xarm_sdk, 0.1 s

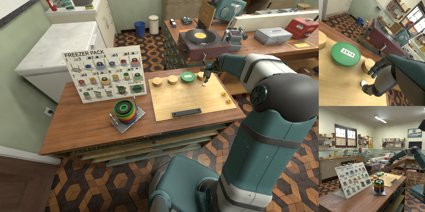R 655 223 900, 0 0 -100, 94 33 1, 30, tips 15 21 124, 21 66 125, 4 66 125. Base. Head 30 56. Camera 2 208 1421, 49 28 -83, 49 -87 0
arm.set_servo_cartesian([655.4, 223.2, 900.0, 179.7, 0.0, 109.2])
arm.set_gripper_position(269)
arm.move_thumb(15.2, 20.8, 124.1)
arm.move_index(21.1, 66.2, 125.2)
arm.move_middle(4.3, 66.1, 125.0)
base.move(0.0, 0.0, 0.0)
head.move(29.7, 55.9)

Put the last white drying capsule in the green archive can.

arm.set_servo_cartesian([655.4, 223.2, 899.9, 179.7, -0.1, 109.2])
arm.set_gripper_position(235)
arm.move_thumb(14.9, 25.1, 124.1)
arm.move_index(21.1, 66.1, 125.2)
arm.move_middle(4.3, 66.6, 125.0)
base.move(0.0, 0.1, 0.0)
